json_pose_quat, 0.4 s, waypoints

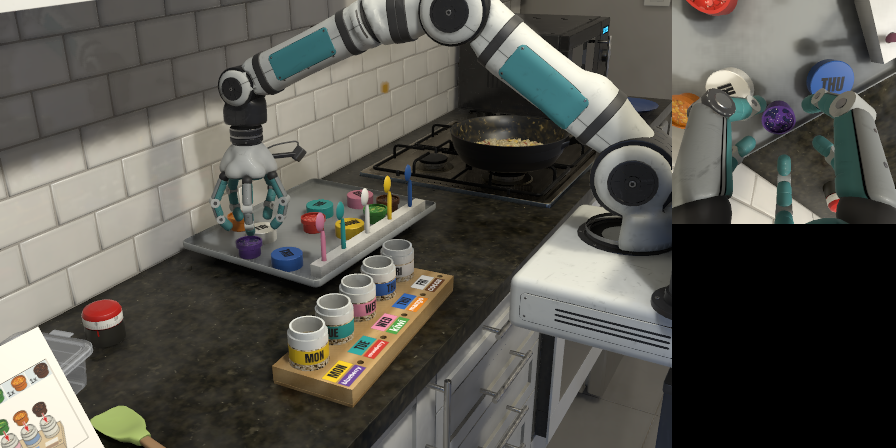R 705 131 101, -1 5 -100, 0 100 5, 74, tips 0 -45 146, 43 -14 147, 27 36 146, -26 36 147, -43 -14 147. Base. Camera -153 1090 616, 53 -76 -38, -83 -56 -4
{"arm": {"position": [0.705, 0.131, 0.101], "rotation": [0.005, 0.002, -1.000, -0.025], "gripper": 0.074, "thumb": [0.000, -0.045, 0.146], "index": [0.043, -0.014, 0.147], "middle": [0.027, 0.036, 0.146], "ring": [-0.026, 0.036, 0.147], "little": [-0.043, -0.014, 0.147]}, "base": [0.000, 0.000, 0.000]}

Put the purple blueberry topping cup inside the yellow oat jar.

{"arm": {"position": [0.716, 0.135, 0.094], "rotation": [0.000, 0.002, -1.000, -0.027], "gripper": 0.075, "middle": [0.027, 0.037, 0.146], "ring": [-0.026, 0.036, 0.146]}}
